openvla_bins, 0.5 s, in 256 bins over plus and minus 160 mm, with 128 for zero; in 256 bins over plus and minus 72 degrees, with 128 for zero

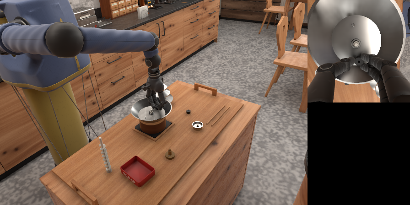R 20 15 1298, 9 83 55, -61 -39 69, 14, tips 0 -21 177, 15 15 177, -15 15 177. Base. Camera 863, -8 -83 -55

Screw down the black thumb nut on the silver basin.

128 125 125 121 66 87 38 128 120 130 128 133 129 128 133 129 128 128 128
